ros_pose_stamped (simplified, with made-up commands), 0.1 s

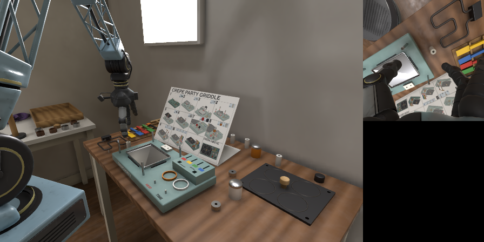R 624 98 145, 3 2 -100, 88 47 4, 102, tips 0 -68 176, 30 125 157, 0 58 178, -30 125 157. Base. Camera -105 -478 484, 87 36 -34, 38 -93 -3
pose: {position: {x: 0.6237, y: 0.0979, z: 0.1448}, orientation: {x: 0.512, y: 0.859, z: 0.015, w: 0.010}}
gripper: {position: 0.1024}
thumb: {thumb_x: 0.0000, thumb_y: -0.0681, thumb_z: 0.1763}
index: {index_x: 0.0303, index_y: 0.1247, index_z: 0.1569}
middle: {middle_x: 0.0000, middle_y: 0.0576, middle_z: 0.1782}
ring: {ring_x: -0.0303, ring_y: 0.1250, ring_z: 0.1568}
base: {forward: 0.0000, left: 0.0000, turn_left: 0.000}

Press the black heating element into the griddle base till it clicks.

pose: {position: {x: 0.6329, y: 0.1211, z: 0.1445}, orientation: {x: 0.396, y: 0.918, z: 0.016, w: 0.007}}
gripper: {position: 0.0923}
thumb: {thumb_x: 0.0000, thumb_y: -0.0601, thumb_z: 0.1758}
index: {index_x: 0.0303, index_y: 0.1238, index_z: 0.1568}
middle: {middle_x: 0.0000, middle_y: 0.0540, middle_z: 0.1782}
ring: {ring_x: -0.0303, ring_y: 0.1249, ring_z: 0.1569}
base: {forward: 0.0001, left: 0.0000, turn_left: 0.000}
